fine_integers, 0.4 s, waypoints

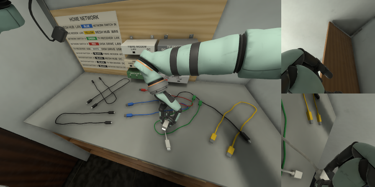R 416 12 108, -43 11 -90, -26 -97 0, 4, tips 13 28 104, 13 52 106, 5 37 56. L 505 180 500, 97 -13 21, 21 88 -42, 16, tips 13 -19 104, 13 -59 105, 5 -36 62. Base. Head 17 27. Camera 246 28 414, 67 25 -70, 27 -96 -9
41586,1216,10776,-29835,3905,6927,393,1304,2774,10431,1284,5154,10580,527,3701,5633,50547,18032,50026,-2125,13631,-4831,1625,1266,-1891,10416,1320,-5922,10530,491,-3630,6211,0,0,0,2912,4758

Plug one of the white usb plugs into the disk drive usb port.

43023,7062,8161,-27456,9962,6349,0,1404,3974,10031,1484,3954,10180,531,3803,5279,50515,18000,50032,-2116,13632,-4834,1697,1271,-1854,10405,1313,-5901,10530,476,-3662,6188,-5,-38,-9,2877,4775
